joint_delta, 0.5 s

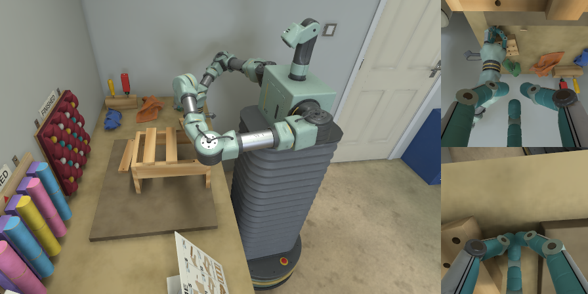R joints 66 73 -98 120 -135 80 158, 344 -374 17, 0 1 -100, 63 78 1, 0, tips 0 -7 146, 7 4 146, -7 4 146. L joints 80 3 -68 94 -116 80 90, 435 -217 305, -6 -69 -72, 89 29 -35, 18, tips 0 17 146, 15 -8 146, -15 -8 146. Torso joints 425. Base. Camera 555 828 900, -22 -75 -63, -97 24 6

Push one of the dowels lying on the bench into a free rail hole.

R481523496544473495529500t500505497i492496496m508496496 L500500500500500500501501t500501500i500499500m501500500 B500500500
